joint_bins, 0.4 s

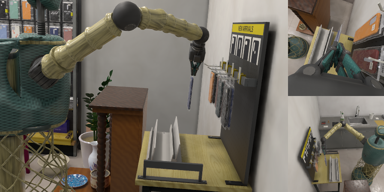R joints 135 38 42 85 -30 -59 130, 857 -212 471, 14 48 -87, 94 -34 -3, 1. Torso joints 740. Base. Camera 96 -1779 717, 28 93 -23, 96 -28 5

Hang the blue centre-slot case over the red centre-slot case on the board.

124 127 129 96 133 108 109 0 128 128 128 128
